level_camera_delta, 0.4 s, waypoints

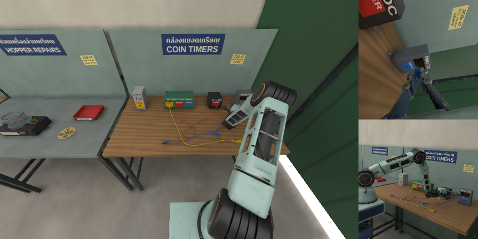R 468 545 722, 61 8 79, 0 -99 10, 11. Base. Camera 650, 0 70 71, 100 0 0

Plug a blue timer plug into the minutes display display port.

R508508508501502499489 B500500500
